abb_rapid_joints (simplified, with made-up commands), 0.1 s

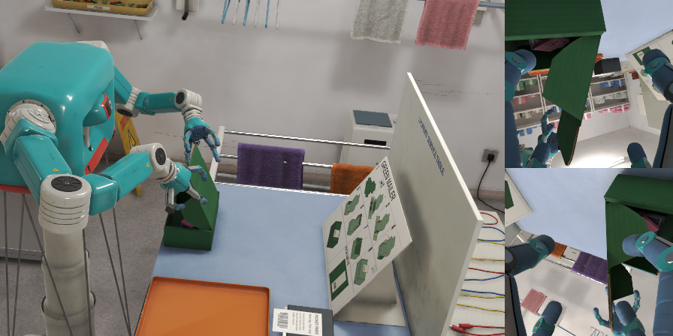R joints 61 75 -64 136 62 -45 -50, 411 -159 221, 44 55 -71, -72 69 8, 78, tips 0 -46 123, 45 0 123, 0 45 123, -46 0 123. L joints 9 42 -14 124 -102 57 91, 401 163 163, 36 -81 -46, 66 57 -49, 114, tips 0 64 124, 64 0 123, 0 -63 123, -64 0 124. Torso joints 561. Base. Camera 574 -1538 1087, -1 87 -49, 99 6 9
T_ROB_R: MoveAbsJ [61.0,75.0,-64.4,135.8,61.6,-44.5,-50.3], v10, fine, tool0;
T_ROB_R: g_MoveTo 77.6;
T_ROB_R: Set_thumb [0.0,-45.8,122.9];
T_ROB_R: Set_index [45.3,0.0,122.8];
T_ROB_R: Set_middle [0.0,45.2,123.3];
T_ROB_R: Set_ring [-45.7,0.0,123.4];
T_ROB_L: MoveAbsJ [8.6,42.2,-14.3,123.7,-101.9,57.0,91.0], v10, fine, tool0;
T_ROB_L: g_MoveTo 114.3;
T_ROB_L: Set_thumb [0.0,64.3,123.7];
T_ROB_L: Set_index [63.5,0.0,123.5];
T_ROB_L: Set_middle [0.0,-63.5,123.4];
T_ROB_L: Set_ring [-63.9,0.0,123.7];
Set_torso [560.6];
Set_base [0.0,0.0,0.0];

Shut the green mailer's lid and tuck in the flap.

T_ROB_R: MoveAbsJ [74.6,62.0,-67.7,124.2,75.8,-60.8,-53.1], v600, fine, tool0;
T_ROB_R: g_MoveTo 77.7;
T_ROB_R: Set_thumb [0.0,-46.0,122.9];
T_ROB_R: Set_index [45.6,0.0,122.8];
T_ROB_R: Set_middle [0.0,45.2,123.2];
T_ROB_R: Set_ring [-45.5,0.0,123.2];
T_ROB_L: MoveAbsJ [10.3,41.6,-12.3,116.3,-88.7,60.4,95.2], v300, fine, tool0;
T_ROB_L: g_MoveTo 117.6;
T_ROB_L: Set_thumb [0.0,65.2,123.7];
T_ROB_L: Set_index [65.0,0.0,123.6];
T_ROB_L: Set_middle [0.0,-65.9,123.1];
T_ROB_L: Set_ring [-65.5,0.0,123.4];
Set_base [-0.1,0.0,0.0];
